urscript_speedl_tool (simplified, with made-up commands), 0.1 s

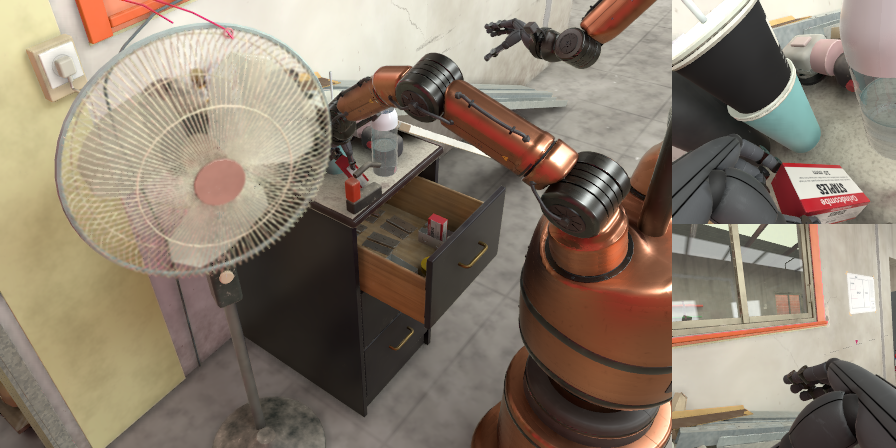R 307 625 1358, -84 45 29, 17 -29 94, 81, tips 13 -10 103, 18 89 104, 3 90 105, -11 90 102. L -36 898 1304, 26 97 -1, 60 -17 -78, 29, tips 13 -11 105, 12 -67 105, 5 -38 53, -9 -36 47. Camera 1245, -4 64 76, 100 7 0

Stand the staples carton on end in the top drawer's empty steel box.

right: speedl(in_tool([0.000, 0.000, 0.000, 0.00, 0.00, 0.00]), a=5)
right: rq_move(0)
right: set_thumb([0.000, 0.000, 0.000])
right: set_index([0.000, 0.000, 0.000])
right: set_middle([0.000, 0.000, 0.000])
right: set_ring([0.000, 0.000, 0.000])
left: speedl(in_tool([0.041, 0.037, -0.126, 0.00, 0.00, 0.00]), a=5)
left: rq_move(212)
left: set_thumb([0.000, 0.000, 0.000])
left: set_index([0.000, 0.000, 0.000])
left: set_middle([0.000, 0.000, 0.000])
left: set_ring([0.000, 0.000, 0.000])
